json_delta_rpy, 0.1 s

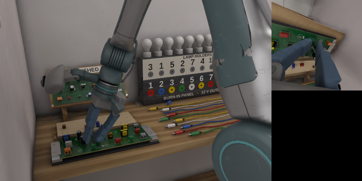R 486 65 51, 19 33 -92, 23 90 37, 17. Base. Camera -98 347 398, 75 -58 -32, -62 -78 -3

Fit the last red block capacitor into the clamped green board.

{"arm": {"position": {"x": 9.8, "y": -4.2, "z": 1.3}, "rotation": {"roll": -0.1, "pitch": 0.3, "yaw": 7.3}, "grip": 0.15}}
